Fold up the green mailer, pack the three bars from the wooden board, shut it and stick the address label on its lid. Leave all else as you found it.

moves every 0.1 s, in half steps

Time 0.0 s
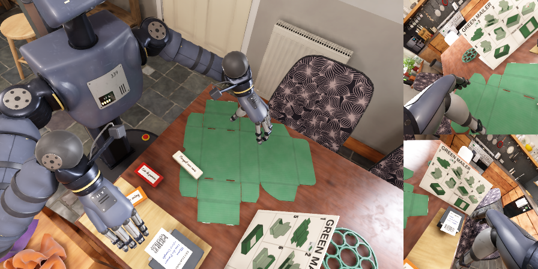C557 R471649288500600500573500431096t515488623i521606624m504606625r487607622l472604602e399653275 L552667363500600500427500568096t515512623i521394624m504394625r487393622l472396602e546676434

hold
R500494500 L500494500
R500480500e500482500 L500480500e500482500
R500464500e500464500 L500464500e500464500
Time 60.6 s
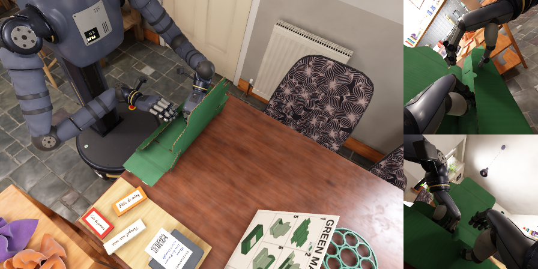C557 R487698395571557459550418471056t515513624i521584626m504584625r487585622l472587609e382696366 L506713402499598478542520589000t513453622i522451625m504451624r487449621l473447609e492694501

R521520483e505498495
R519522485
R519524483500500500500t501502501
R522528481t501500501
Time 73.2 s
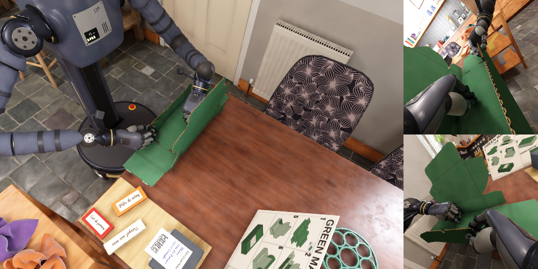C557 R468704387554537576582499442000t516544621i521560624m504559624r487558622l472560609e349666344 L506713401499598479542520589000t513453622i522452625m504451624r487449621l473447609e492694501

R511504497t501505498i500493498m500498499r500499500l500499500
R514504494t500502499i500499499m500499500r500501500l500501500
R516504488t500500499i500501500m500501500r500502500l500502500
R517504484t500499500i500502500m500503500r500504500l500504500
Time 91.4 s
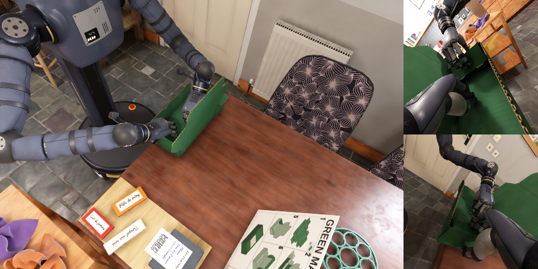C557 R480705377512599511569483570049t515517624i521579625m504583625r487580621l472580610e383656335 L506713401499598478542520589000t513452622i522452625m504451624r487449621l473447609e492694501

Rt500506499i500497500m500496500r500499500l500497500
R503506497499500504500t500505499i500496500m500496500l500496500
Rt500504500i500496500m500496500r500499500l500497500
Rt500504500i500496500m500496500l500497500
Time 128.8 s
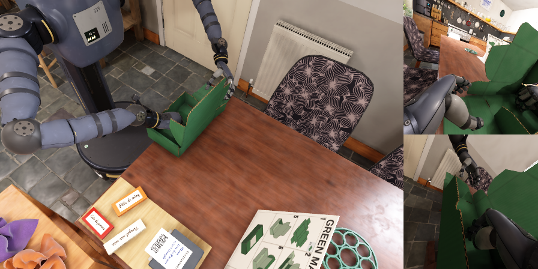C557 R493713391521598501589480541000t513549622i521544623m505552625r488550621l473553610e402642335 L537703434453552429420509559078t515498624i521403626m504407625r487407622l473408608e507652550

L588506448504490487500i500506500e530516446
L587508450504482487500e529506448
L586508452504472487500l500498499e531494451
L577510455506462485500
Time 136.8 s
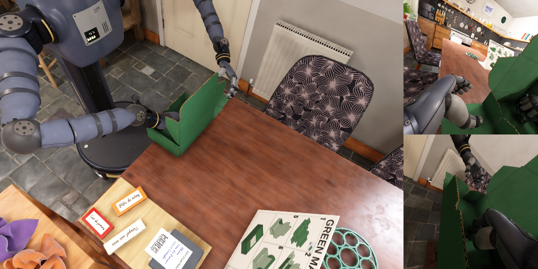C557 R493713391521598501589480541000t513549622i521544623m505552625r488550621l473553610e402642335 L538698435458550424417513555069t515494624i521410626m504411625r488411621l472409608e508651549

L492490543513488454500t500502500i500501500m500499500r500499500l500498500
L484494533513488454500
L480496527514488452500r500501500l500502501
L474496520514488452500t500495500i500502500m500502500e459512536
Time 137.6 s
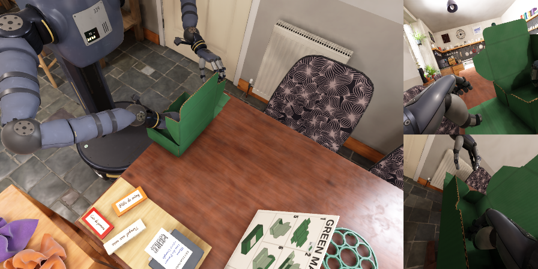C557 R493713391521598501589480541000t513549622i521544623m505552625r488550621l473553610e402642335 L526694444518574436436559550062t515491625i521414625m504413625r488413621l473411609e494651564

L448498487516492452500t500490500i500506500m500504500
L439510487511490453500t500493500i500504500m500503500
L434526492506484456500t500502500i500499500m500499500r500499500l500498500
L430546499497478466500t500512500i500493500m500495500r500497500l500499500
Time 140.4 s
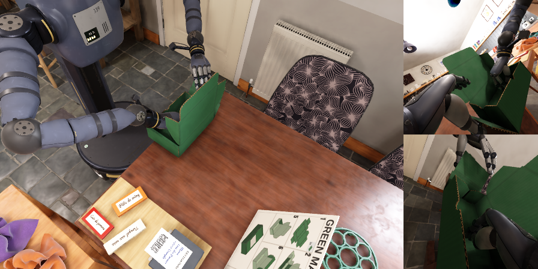C557 R493713391521598501589480541000t513549622i521544623m505552625r488550621l473553610e402642335 L513689428506574433495568574096t515513622i521394624m504394625r487393622l472395602e500656556

L497474460514554502500t498496501
L497476460510554503500t499497501
L495476459501552502500t500496501
L495474459491550504500t501495501
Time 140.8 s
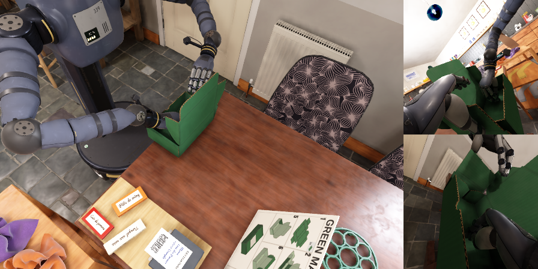C557 R493713391521598501589480541000t513549622i521544623m505552625r488550621l473553610e402642335 L510683421480576438524565572096t514511623i521394624m504394625r487393622l472395602e508660544

L495480467478536510500
L494486476468518516500
L491498474468508516500
L486506469473502513500t501499500e469562468
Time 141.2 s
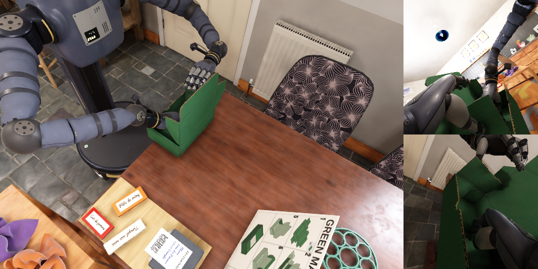C557 R493713391521598501589480541000t513549622i521544623m505551625r488550621l473553610e402642335 L507679416464559428526581553096t515510623i521394624m504394625r487393622l472395602e506672535

L489508474485500508500
L498508487495500505500
L521506521499500502500t501497501
L547504555502500501500
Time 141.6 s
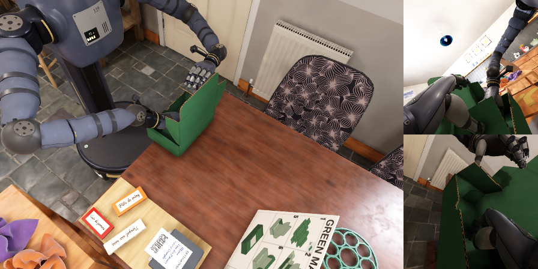C557 R493713391521598501589480541000t513549622i521544623m505552625r488550621l473553610e402642335 L508679418463555425525583549096t515507623i521394624m504394625r487393622l472395602e503676534

L563504572504500499500
L566506575506500500500t501496502i500506502m500506500r500506500l500504502
L564512574509500498500
L562520574509500496500t500493501i500507501m500502500r500502500l500501501
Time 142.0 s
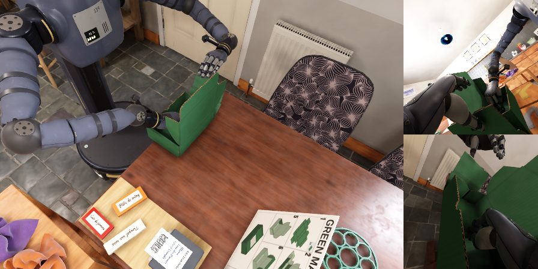C557 R493713391521598501589480541000t513549622i521544623m505552625r488550621l473553610e402642335 L521680435464559427526581552090t516504625i521399626m504399625r487399622l472399604e503669543

L554524565509500496500t500497500i500505500m500505500r500505500l500505503
L547528553509500496500t499496499i500507500m500508500r500509500
L542528543509500498500t499492499i500511500m500512500r500512500l501507503
L537528538509500498500t500491500i500511500m500512500r500512500l501509503
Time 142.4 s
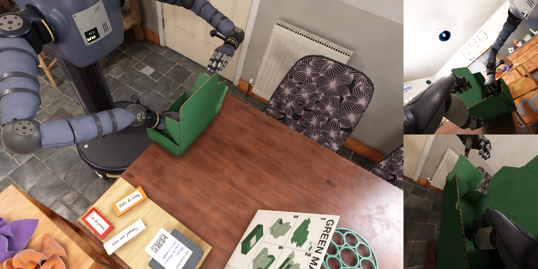C557 R493713391521598501589480541000t513549622i521544623m505552625r488550621l473553610e402642335 L530685447466563431528577557071t515496625i521411626m504408625r487409622l472405607e503665547

L532528532509500496500t500490500i500510500m500512500r500512500l500508503
L526528526509500496500t500489500i500511500m500512500r500512500l500513502
L517530513507500498500t500491500i500511500m500512500r500512500l500514501
L510530501507500498500t500491500i500512500m500512500r500512500
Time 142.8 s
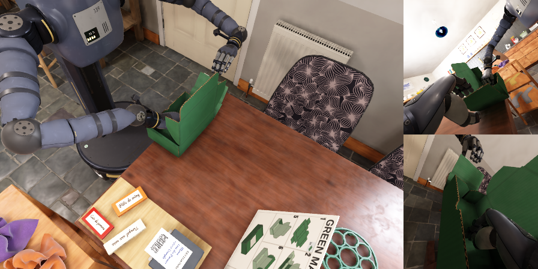C557 R493713391521598501589480541000t513549622i521544623m505552625r488550621l473553610e402642335 L534691453468568434530573561045t515484625i521424626m504424625r487424622l473422610e503663548

L503530490507500498500t500491500i500513500m500512500r500512500l500509499
L499528483507500498500t500490500i500513500m500512500r500512500l500510500
L500520485t500489500i500507500m500511500r500507500l500511500
L502510492t500489500i500506500m500506500r500506500
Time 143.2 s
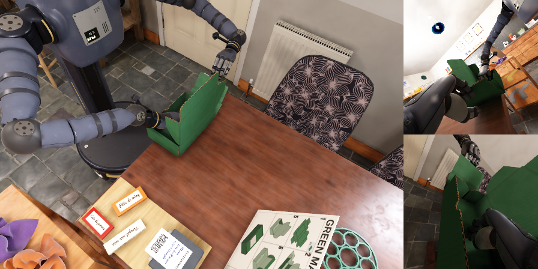C557 R493713391521598501589480541000t513549622i521544623m505552625r488550621l473553610e402642335 L533695451469571436531571563019t515472625i521437626m504438626r487437622l473434610e503665547

Lt500497499i500504499m500502499l500506500
Lt501488496i500510497m500505498
Lt500497499i500503499m500501500
Lt501488497i500505498m500503499
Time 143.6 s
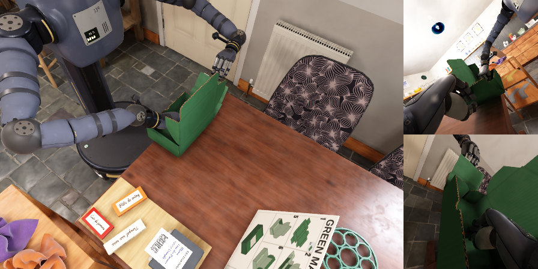C557 R493713391521598501589480541000t513549622i521544623m505552625r488550621l473553610e402642335 L533695451469571436531571563005t515463623i521445624m504442625r487440622l473438610e503665547

L507504496t502482493i499508497m500504498
L509508492t502480492i499509497m500505498
L509508492t499509503i500495502m500498501
Li500495501m500495502
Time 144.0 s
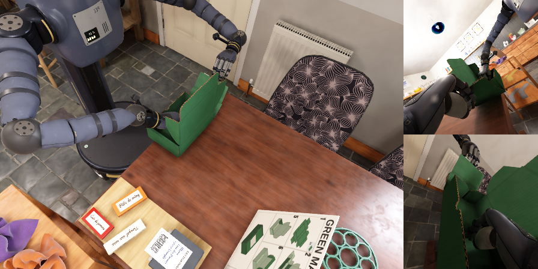C557 R493713391521598501589480541000t513549622i521544623m505552625r488550621l473553610e402642335 L534695450469571436531571563000t515458622i521444624m504444624r487440622l473438610e503665546

Li500496501
hold
hold
L496502484502500501500
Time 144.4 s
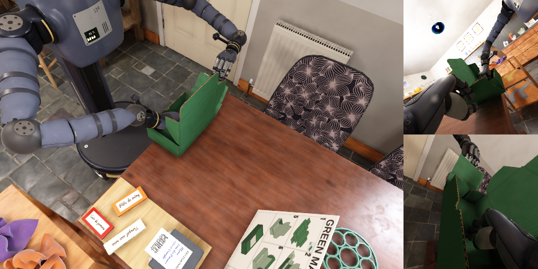C557 R493713391521598501589480541000t513549622i521544623m505552625r488550621l473553610e402642335 L533695450469571436531571563010t515466624i521441625m504440625r487440622l473438610e503665546

L485498466504500499500i500499500
L476494454507502498500
L472494451509500496500t500501500r500499500l500499500
L472492451510500494500e507502491
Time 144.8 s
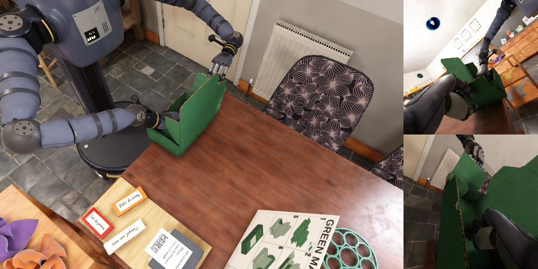C557 R493713391521598501589480541000t513549622i521544623m505552625r488550621l473553610e402642335 L527694441471575441533566567011t515466624i521440625m504440625r487439622l473438610e504665545

L474488453512500495500t500502500i500498500m500498500r500498500l500498500
L474486451514500494500r500499500
L472486452517500492500m500497500r500499500
L470488452521500491500t500502500i500498500m500496501r500498500l500498500
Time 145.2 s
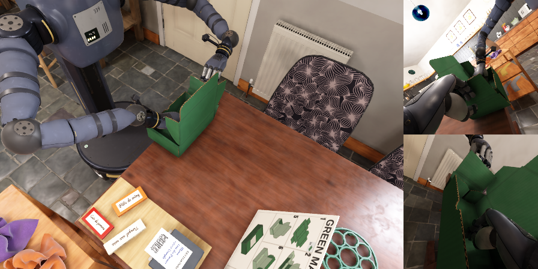C557 R493713391521598501589480541000t513549622i521544623m505552625r488550621l473553610e402642335 L520690432475583450537556574014t515468624i521438625m504438625r487438622l473436610e507663542

L471490450524500490500m500496501
L471496448524500488500t500503500i500497500m500495501r500497500l500497500
L471504448527500487500t500502500i500499500r500499500
L471508450529500487500t500503500i500497500m500495500r500497500l500497500
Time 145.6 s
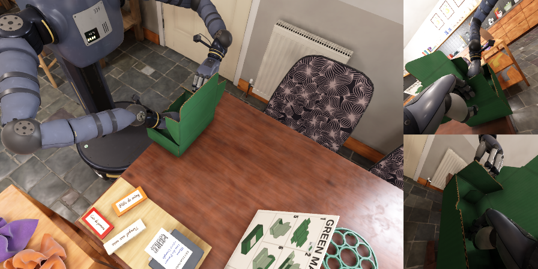C557 R493713391521598501589480541000t513549622i521544623m505552625r488550621l473553610e402642334 L513690423483593467542537583020t515471624i521438625m504434625r487435622l473433610e514659534

L471510450529500487500m500497500r500499500l500499500
L479512465522500488500t500509500i501486501m500489500r500491500l500491500
L497514489515498492500t500506500i501485501r500493500l499494500
L509514507509498496500t500508500i501483501m500490500r500491500l500492499
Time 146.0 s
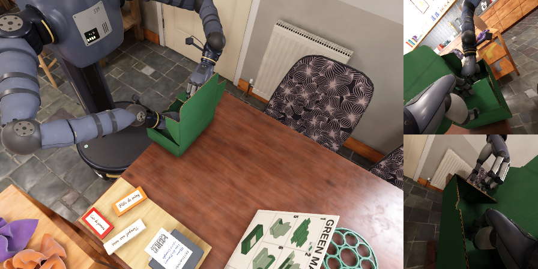C557 R493713391521598501589480541000t513549622i521544623m505552625r488550621l473553610e402642335 L510691419491598481543521588037t514478624i521427625m504424625r487427622l473426610e518657525

L511514512507500498500t500513500i500478499m500490499r500488500l500487499
L509512507t501512500i500480499m500492500r500489500l500489500
Lt501503500i500488499m500499500r500496500l500497500
L505510497492500506500t500505500i500491499m500497500r500495500l500496500
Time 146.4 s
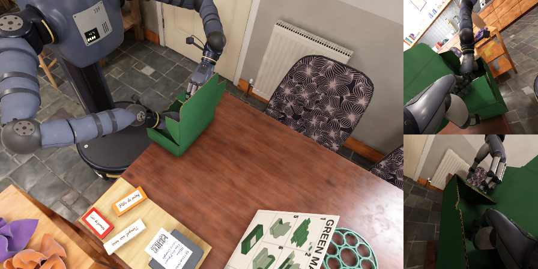C557 R493713391521598501589480541000t513549622i521544623m505552625r488550621l473553610e402642334 L510692420492598482544520588060t515488624i521408624m504417625r487417622l473416609e518656526

L506518500475500516500t500502500i500498500m500501500r500499500l500499500
L508526502463500521500t500506500i500495500m500495500r500495500l500497500
L508530500459500521500t500501500i500502501m500499501r500500499l500498500
L505534495463500519500i500509501l499500500
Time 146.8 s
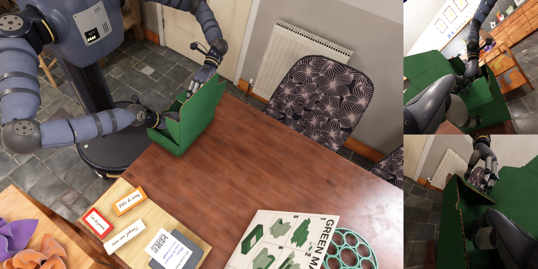C557 R493713391521598501589480541000t513549622i521544623m505552625r488550621l473553610e402642334 L510696420478587457539549578067t515492624i521405625m504415625r487414621l472411609e512664533

L503538488473498515500t500498500i500509501m500502500r500502500l500502500
L500534485495500505500t500497500i500507500m500503500r500503500l500504500
L498524485522500490500t500496500i500507500m500503500r500503500l500503500
L499516487537500481500t500495500m500500501r500505500l500504500
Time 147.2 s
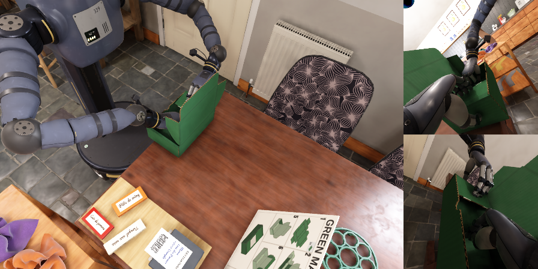C557 R493713391521598501589480541000t513549622i521544623m505552625r488550621l473553610e402642334 L509701419480589459540546579058t515490624i521416625m504417625r487418621l473416609e510668532

L503516490541500480500t500501500i500507500m500499500r500506500l500505500
L506518493540500482500i500512500r500512500l500511500
L509520496536500483500t500499500i500505501m500501500r500503500l500503500
L511516499526500489500t501491500i500501500m500503500r500501500
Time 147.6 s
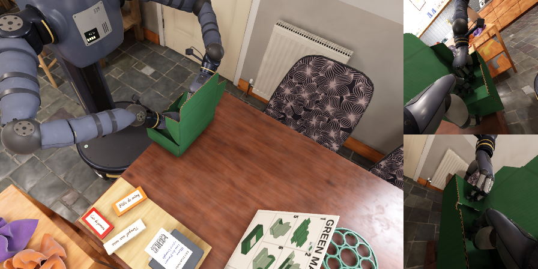C557 R493713391521598501589480541000t513549622i521544623m505552625r488550621l473553610e402642335 L510705419492598484544517588053t515489624i521425626m504417625r487424622l473424610e517660525

L511510499512498495500
Lt500491499i500501499m500504499r500501500l500501500
L507506498502500501500i499503500m500504500r500501500l500503500
Lt500495500i499504500m500504500r500501500l500504500
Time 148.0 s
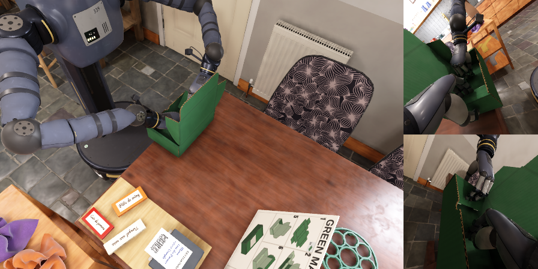C557 R493713391521598501589480541000t513549622i521544623m505552625r488550621l473553610e402642335 L510705419494599487544514589041t515479624i521424625m504421625r488422621l473424609e518659523

hold
Lt500496500i500504500m500504500l500503500
Lt500496499i500505499
L509512492502504499500t500496499m500505499r500501500l500502500
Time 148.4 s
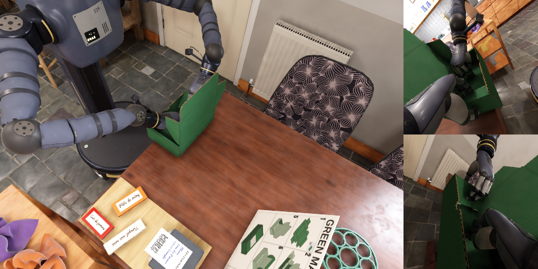C557 R493713391521598501589480541000t513549622i521544623m505552625r488550621l473553610e402642335 L511705420494599488545514588038t515477624i521426625m504422625r488423621l473427609e518659523

L514520487505512497500t500495499l500502500
L519528485507518496500i500503500m500503500
L519532483509518496500t500494499i500503500r500501500
L516526488509514498500t500493499i500504500
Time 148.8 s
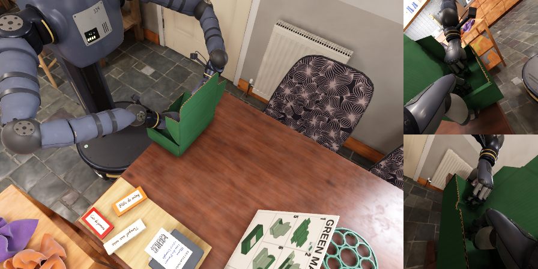C557 R493713391521598501589480541000t513549622i521544623m505552625r488550621l473553610e402642335 L513710418496600493555508583033t516476624i521429625m504426625r488424621l473429609e519660517

L512516495504506499500t500492499i500505500m500503500r500501500l500501500
L509510498t499491498i500505499r500501500l500502500
L508510500t499490498i500506499m500504499
L508508500t499490498i500507499m500504499r500502500l500503500
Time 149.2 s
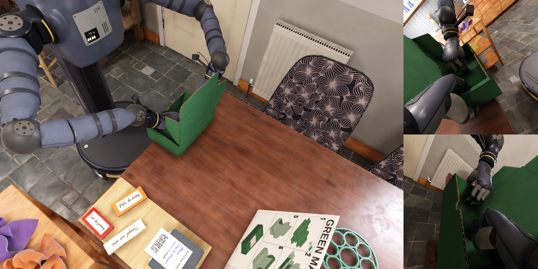C557 R493713391521598501589480541000t513549622i521544623m505552625r488550621l473553610e402642335 L514711418496600495556507582025t516470623i521431625m504429625r488425621l473431610e519661516

L508506500t500491498i499507499
L508506500t500491498i499509498m500504499r500502500
L510508503t500490497i499511497m500505499r500502500l500502500
Lt500489497m500506499r500502500
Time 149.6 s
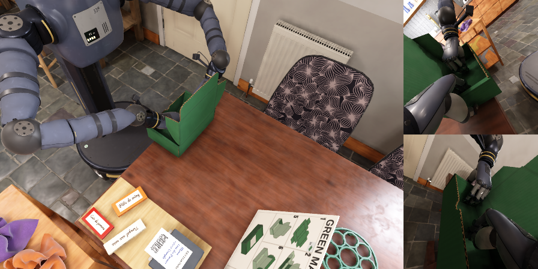C557 R493713391521598501589480541000t513549621i521544623m505552625r488550621l473553610e402642335 L515711419496600494557507582022t516468622i521431625m504430625r488427621l473433610e519660516

Lt500489497i500512498r500502500
Lt500488496i500513497m500506498r500502500l500502499
Lt500487496r500503500
Lt500486495i499514496m500507498
Lt500485495r500503499l500501500
Lt500484495i499515496r500503499
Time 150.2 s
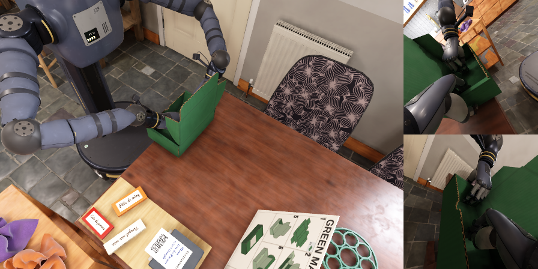C557 R493713391521598501589480541000t513549621i521544623m505552625r488550621l473553610e402642335 L515710419496600494557507582021t516467623i521432625m504431625r488430621l473433609e519660516

Lt500483494m501507498
Lt501482493i499516495
Lt501481493m501508497
Lt501480492i499517495l501502500
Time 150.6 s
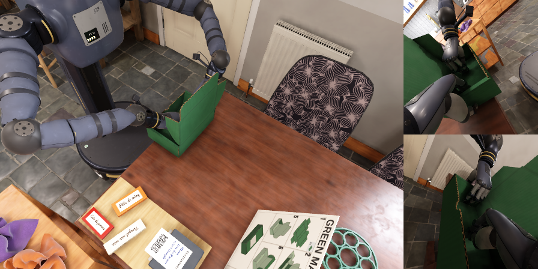C557 R493713391521598501589480541000t513549621i521544623m505552625r488550621l473553610e402642335 L515710419496600494557507582020t516467623i521432625m504431625r488431621l473433609e519660516

hold
Lt501478491i500518494m500508497
Lt501476490i500520494m500510497r500503500
hold
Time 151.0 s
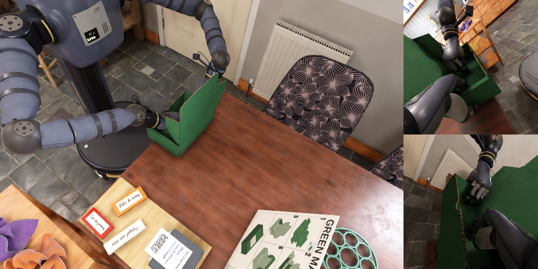C557 R493713391521598501589480541000t513549621i521544623m505552625r488550621l473553610e402642335 L515711419496600494557507582017t516466622i521434625m504433624r488432621l473434609e519660517

hold
L507506498t501475490i499518494m500509497r500503499l500502500
hold
hold
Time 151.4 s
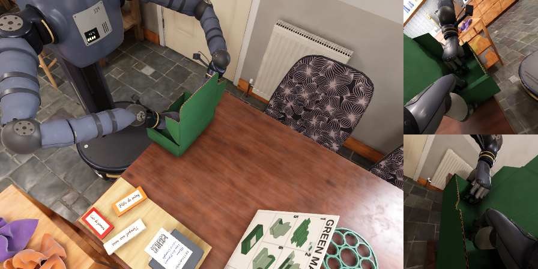C557 R493713391521598501589480541000t513549621i521544623m505552625r488550621l473553610e402642334 L515711420496600494556507582009t516462622i521439624m504437623r488435620l473436609e519660517

Lt501477490i499516495m501507498r500502500l500502500
Lt501477490l499501500
Lm500505499l499501500
Lt501478490i499513495m500505499r500502500l500501500
Lt501477490i499514495l500502500
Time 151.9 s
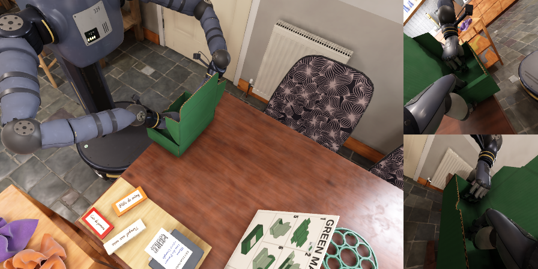C557 R493713391521598501589480541000t513549621i521544623m505552625r488550621l473553610e402642334 L516711420496600495556506582004t516461622i521442624m504441623r488437620l473438609e519660517

Lm500505498r500502500
Lt501476489
Li500514494m500505498r500502500l500502499
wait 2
L502512492
L502520492
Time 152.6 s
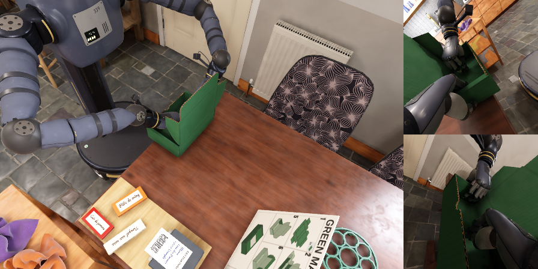C557 R493713391521598501589480541000t513549621i521544623m505552625r488550621l473553610e402642334 L516711420497600494556507582004t516461622i521443624m504441623r488439621l472439609e519660517

L502528492
L502534492r500502500l501501500
Lt503475488l500501500
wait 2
L502526494t501487495i499507497m500502499l500501500
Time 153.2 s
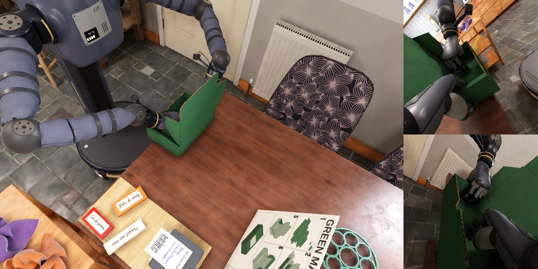C557 R493713391521598501589480541000t513549621i521544623m505552625r488550621l473553610e402642335 L516711420497600494556507582003t516461622i522443624m504441623r487440621l473439609e518661517

L502518494t499500500i500500501m500501500r500499500l501500500
L502512494t500501500i500499500m500499500r500498500l500498500
L504506495t500502500i500497500m500497500r500497500l500497500
Lt500502500i500496500m500496500r500496500l500495500
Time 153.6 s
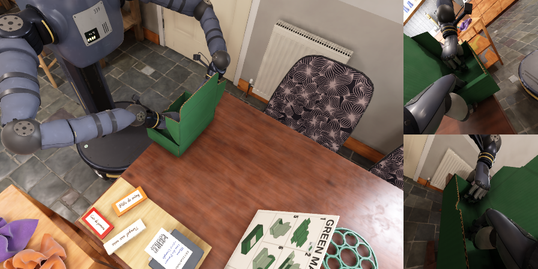C557 R493713391521598501589480541000t513549621i521544623m505552625r488550621l473553610e402642334 L516712420497600495557506582007t516463622i521442624m504440623r487439621l473438609e519661517

L503494497t500499500i500499500m500499500r500499500l500499500
L501458498497498503500t500509501i500493501m500493501r500493500l500492500
L501418502492496506500t500510501i500494500m500495501r500495500l499494500
L506406510480490513500t499515501i500491500m500492501r500492500l499491500
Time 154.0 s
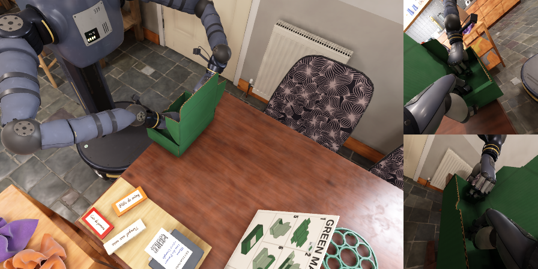C557 R493713391521598501589480541000t513549621i521544623m505552625r488550621l473553610e402642334 L515702420495599491555510583022t516471623i521434625m504433624r487432621l473430609e519658519

L512416518469482520500t499506501i500496500m500496501r500497500l500497500
L521438529464476525500t500506501i500494501m500494501r500495501l500495500
L530456533461472528500t500504501i500495501m500495501r500496501l500496500
L535472537461470528500t500504500i500495500m500495500r500495500l500496500
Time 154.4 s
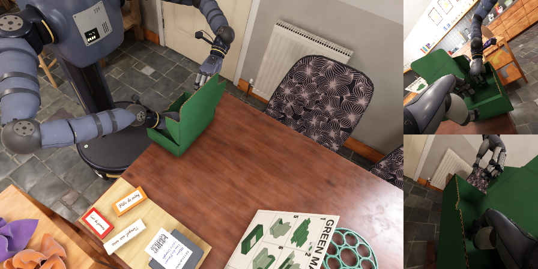C557 R493713391521598501589480541000t513549621i521544623m505552625r488550621l473553610e402642334 L518686425483592464537540584038t515480624i521427625m504427625r487426622l473424609e514656536

L539482538463466527500m500497500
L539490538471460527500t500504500i500496500m500496500r500496500l500497500
L539496538480456527500l500497500
L538504536488454528500t500505500i499495500m500496500r500496500l500495500
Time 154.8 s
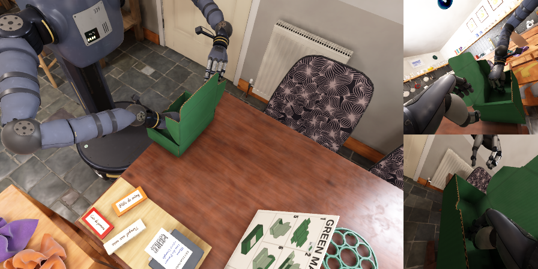C557 R493713391521598501589480541000t513549621i521544623m505552625r488550621l473553610e402642334 L525681434480577439503562578046t515484624i522423625m504422625r487421622l473420609e505654552

L536510533496454530500m500497500
L534514528502454530500t500504500i500496500m500496500r500496500l500496500
L531514521504454530500t500503500i500497500m500497500l500497500
L527512514505454533500t500504500i500496500m500496500r500496500
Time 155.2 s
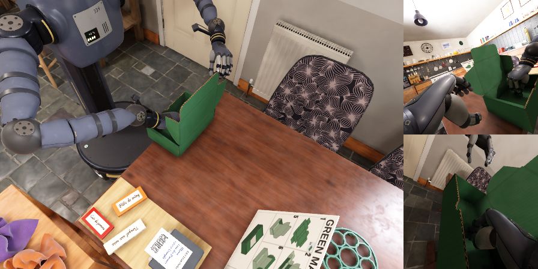C557 R493713391521598501589480541000t513549621i521544623m505552625r488550621l473553610e402642334 L531682440487573433463559571055t515488624i521418625m504418625r487417622l473415609e500647560

L524510505505458533500m500497500r500497500l500497500
L520508497506468524500t500505500i500496500m500495500r500496500
L516506496503478518500i500497500r500497500
L514504496504482516500m500498500
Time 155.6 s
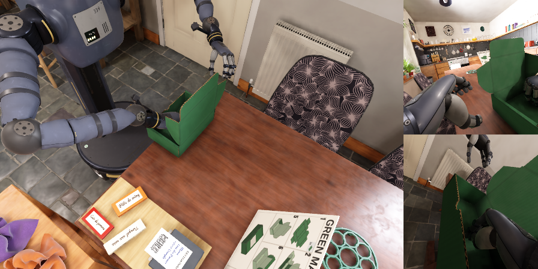C557 R493713391521598501589480541000t513549621i521544623m505552625r488550621l473553610e402642334 L535683441490572432436548560065t515493624i521414625m504413625r487413622l473412609e502638561

L512508495504482516500l500499500
L515506490505480518500t500502500i500497500m500498500r500497500
L517508484507474527500l500498500
L519506476509470534500t500504500i500496500m500496500r500496500l500496499
